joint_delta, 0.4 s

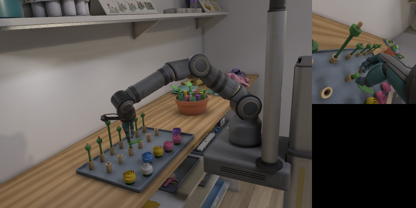R joints -33 42 23 72 -49 90 126, 456 275 89, 2 -1 -100, 44 -90 1, 22, tips 12 22 105, 21 57 105, 6 57 106. Torso joints 538. Base. Camera -167 1029 524, 51 -81 -30, -85 -51 -8

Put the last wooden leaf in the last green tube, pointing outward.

R508517511513487483520488t500507499i499495500m500494499 T501 B500500500
